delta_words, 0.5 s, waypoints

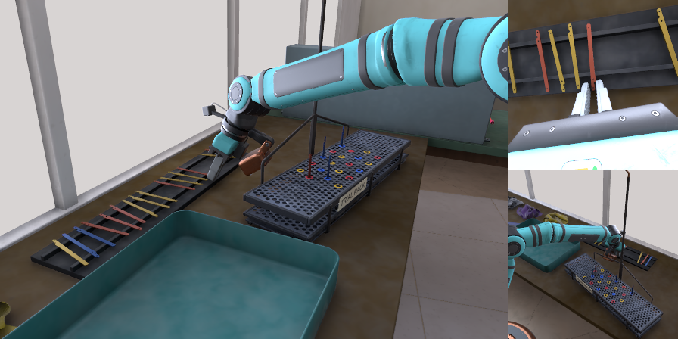R -91 408 923, -40 91 13, 30 0 95, 13. Base. Camera 438, 1 39 92, 100 -2 0

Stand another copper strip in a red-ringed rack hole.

R right 0 tipaway 0 close 6 B500500500
